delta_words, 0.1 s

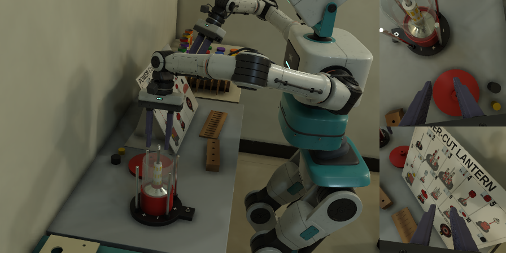R 47 578 1569, -43 85 -31, -58 0 81, 30. L -49 692 1143, -2 98 -17, -99 0 16, 46. Base. Camera 819, 3 48 88, 100 -7 0

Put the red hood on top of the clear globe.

R right 0 tipaway 0 L left 18 down 30 away 36 tipnear 4 cw 11 tipleft 2 B500500500
